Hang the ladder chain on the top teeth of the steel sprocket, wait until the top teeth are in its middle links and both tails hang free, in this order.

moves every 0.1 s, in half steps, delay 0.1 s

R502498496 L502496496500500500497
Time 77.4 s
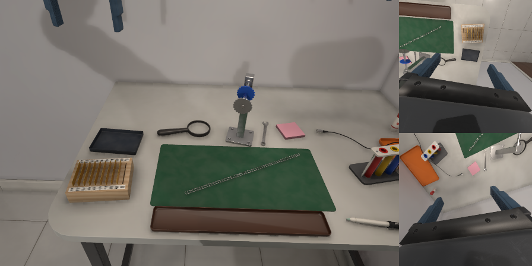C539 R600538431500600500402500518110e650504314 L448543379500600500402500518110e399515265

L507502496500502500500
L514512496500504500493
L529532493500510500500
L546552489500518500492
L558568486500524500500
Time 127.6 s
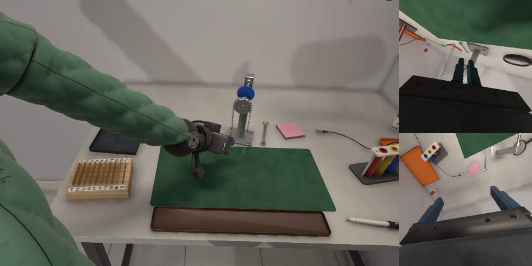C539 R600538430500600500402500518110e651503314 L525628397562554557425518564010e422511304

R499498496
hold
hold
R505496497
hold
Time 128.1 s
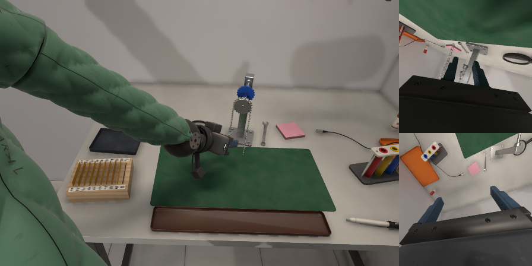C539 R600538430500600500402500518110e651503314 L525628397561554558425516564034e426507304

hold
hold
hold
R502498496
hold
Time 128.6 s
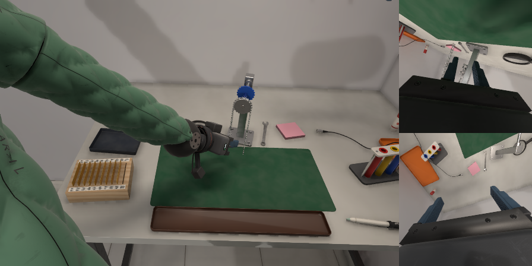C539 R600538430500600500402500518110e651503314 L525628397561554558425516564034e426507304

L501498497
hold
hold
hold
hold
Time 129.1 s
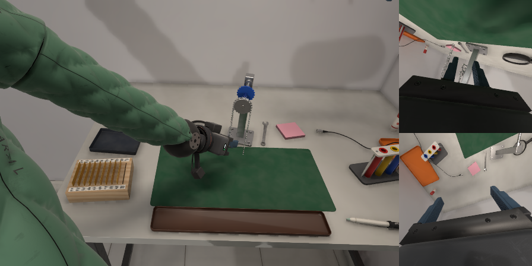C539 R600538430500600500402500518110e651503314 L525628397561554558425516564034e426508304

hold
hold
hold
hold
hold
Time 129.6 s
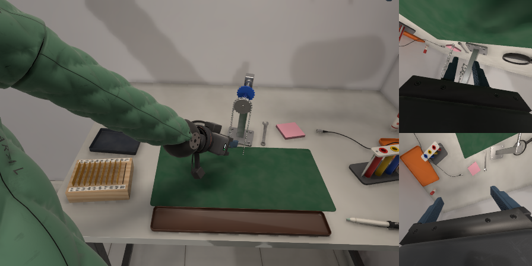C539 R600538430500600500402500518110e651503314 L525628397561554558425516564034e426507304

hold
hold
L495492492499500503503
L486488483498504508512
L475474469494508513500
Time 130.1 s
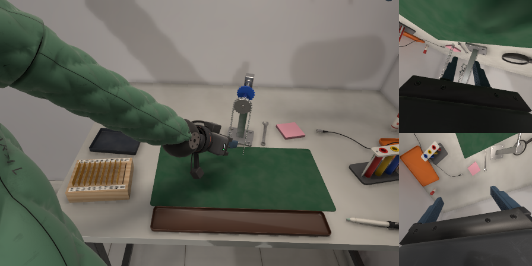C539 R600538431500600500402500518110e651503314 L524627397561555558425516564045e426507304

L464462459492510517512
R501496494 L461440456491514523500
L464428456489516527512
L471416464487516528500e462502434
L479410471487516528510
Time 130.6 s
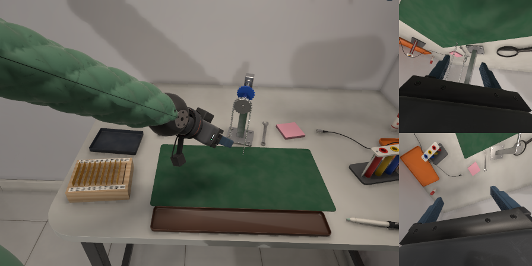C539 R600538430500600500402500518110e651503314 L515615387555569546430508571070e417503286

L486406478487516528500
R503498498 L490408481487516528500e501488480
L493410486489516527500e512480490
L497422488491514523500e508494504
L499444491492510517500e497510514
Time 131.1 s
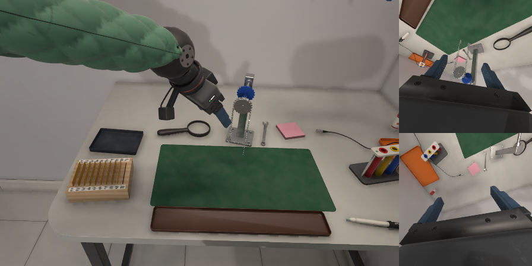C539 R600538430500600500402500518110e651503315 L511592382543585532440500580080e414498272

L499464496495506511500e494516520
R501498497 L501482497
hold
hold
hold
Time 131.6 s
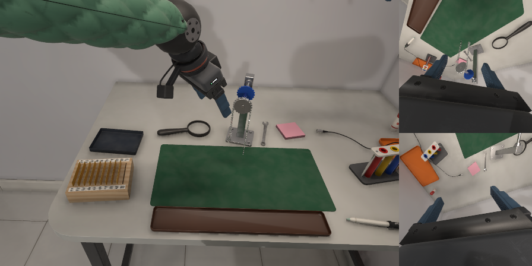C539 R600538430500600500402500518110e651503315 L510586382538588527443499582080e413500272

R502496496
hold
hold
L502498499
hold
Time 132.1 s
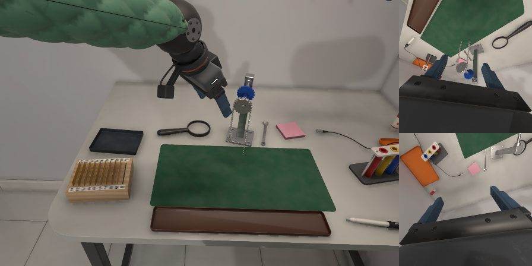C539 R600538430500600500402500518110e650503315 L511586382538588527443499582080e413499272

hold
hold
hold
hold
hold
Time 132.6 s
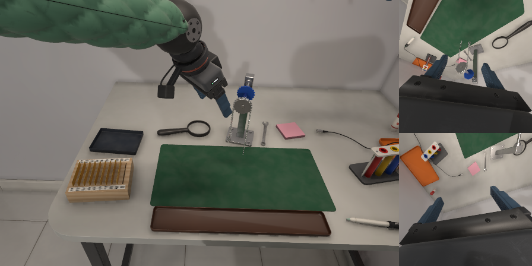C539 R600538430500600500402500518110e651503315 L511587382538588527443499582080e413499272

hold
hold
hold
hold
hold
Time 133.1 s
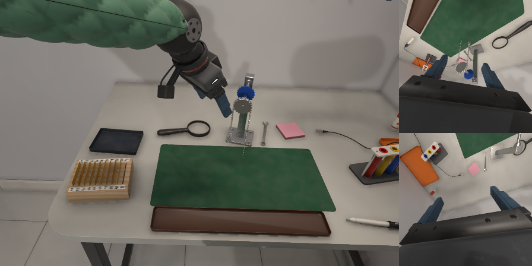C539 R600538430500600500402500518110e650503315 L511587382538588527443499582080e413499272

hold
hold
hold
hold
hold
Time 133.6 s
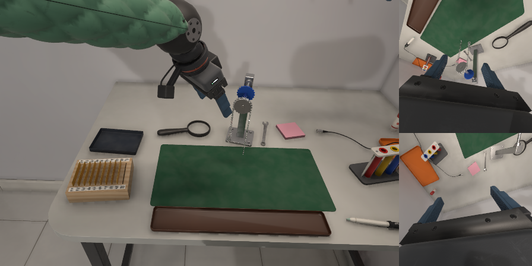C539 R600538430500600500402500518110e650503315 L511587382538588527443499582080e413499272

done
